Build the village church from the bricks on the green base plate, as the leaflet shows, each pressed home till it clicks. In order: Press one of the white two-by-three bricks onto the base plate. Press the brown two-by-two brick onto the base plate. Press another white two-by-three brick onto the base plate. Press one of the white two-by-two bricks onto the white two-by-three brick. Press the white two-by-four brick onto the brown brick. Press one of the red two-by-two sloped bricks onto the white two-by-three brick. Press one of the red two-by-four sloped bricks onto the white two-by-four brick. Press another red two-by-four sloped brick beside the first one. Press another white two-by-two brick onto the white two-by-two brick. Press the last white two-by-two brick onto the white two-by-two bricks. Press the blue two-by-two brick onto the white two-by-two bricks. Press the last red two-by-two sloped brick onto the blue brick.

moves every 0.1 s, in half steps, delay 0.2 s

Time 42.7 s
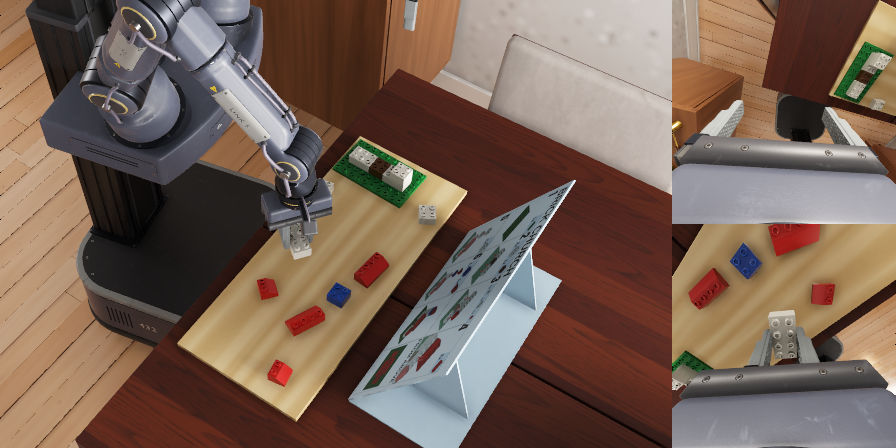C554 R492825487500600500407500464031e442708504 L546787595500600500463500407110e488703641

R561500585500472500500
R561502585500474500500
R561502585500474500500
R558502584502474499500
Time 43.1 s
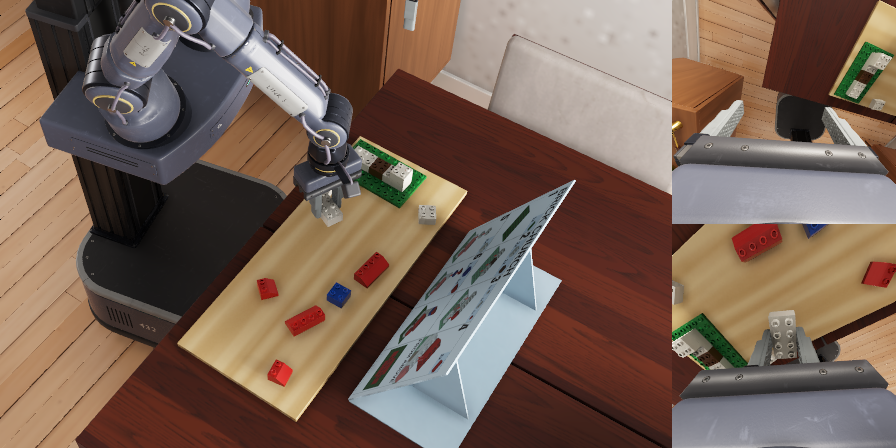C554 R504825505500600500415500447031e450709510 L546787595500600500463500407110e488703641

R558502584502472499500
R559504586502472499500
R560504583500474500500
R557504578500476500500
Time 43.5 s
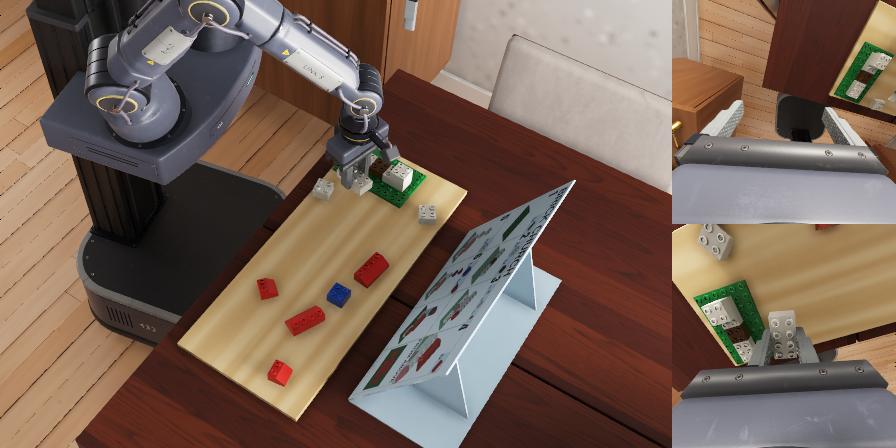C554 R517826523499600500428500431031e460713517 L546787595500600500463500407110e488703641

R543502563500480500500
R527502540501488497500
R511500519501494497500
R503500505
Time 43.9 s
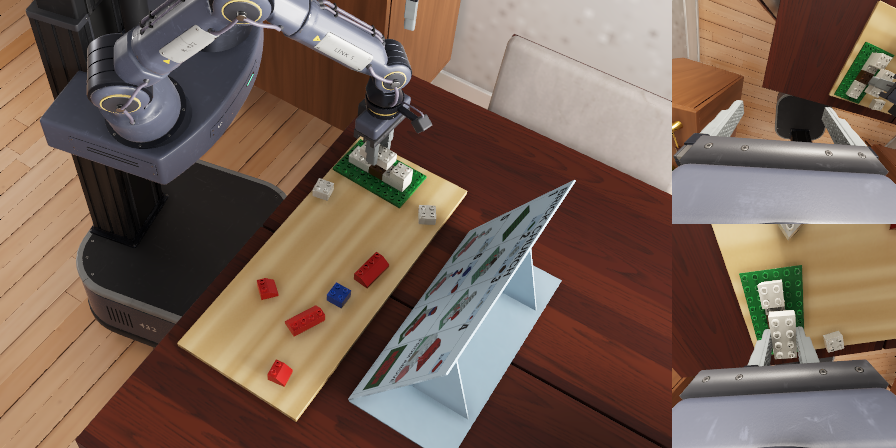C554 R528827538499600500439499420031e469718525 L547787595500600500463500407110e488703641

hold
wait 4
R496498498
hold
hold
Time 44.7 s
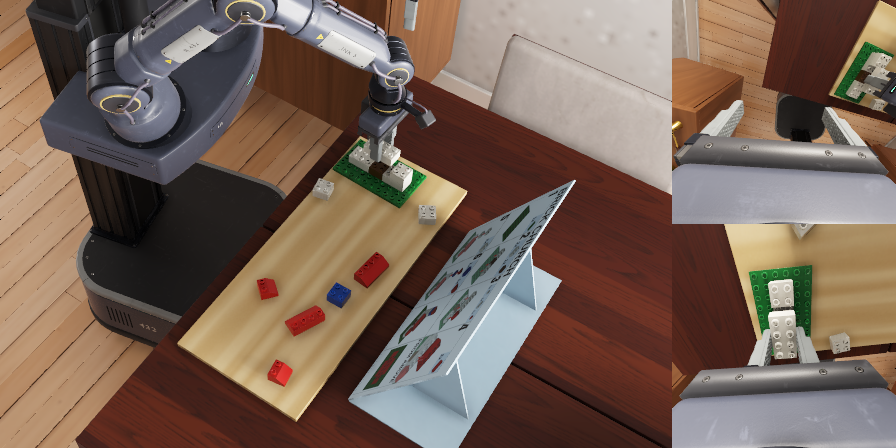C554 R529827539500600500441500420031e470719526 L546787595500600500463500407110e488703641

hold
R497512499
R497524499
R497530499
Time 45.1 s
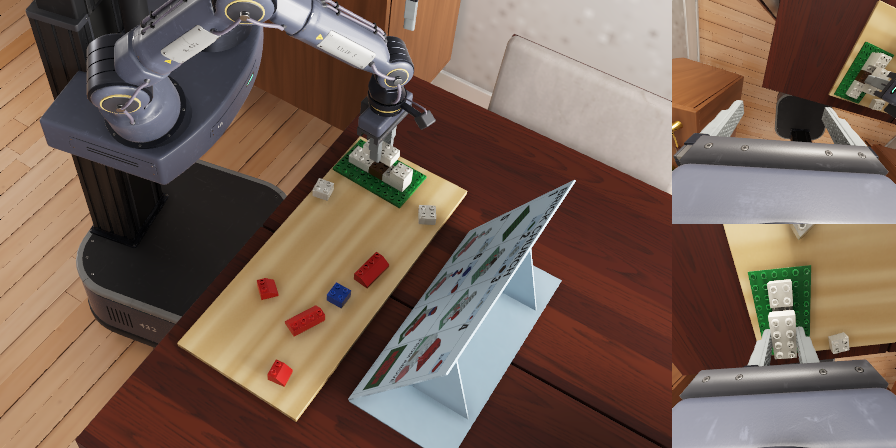C554 R529827539500600500441500420031e470718526 L546787595500600500463500407110e488703641

R500528500
R497520499
R497512499
hold
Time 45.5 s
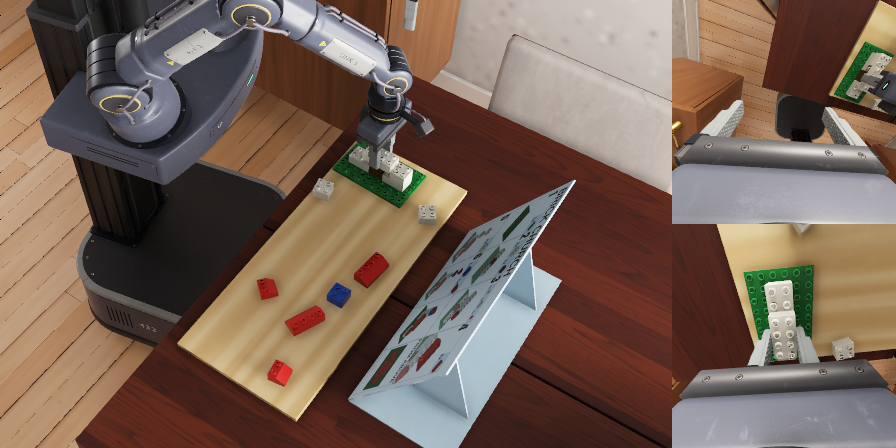C554 R529833539500600500441500420031e473721526 L546787595500600500463500407110e488703641

R499500498
hold
R500502500
hold
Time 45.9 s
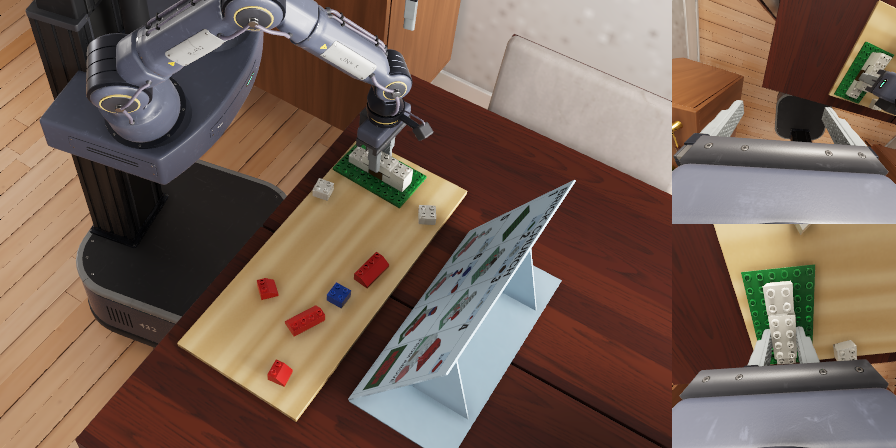C554 R529834539500600500441500420031e473722526 L546787595500600500463500407110e488703641

R498506501
R498518501
R498528501
R497530499
hold
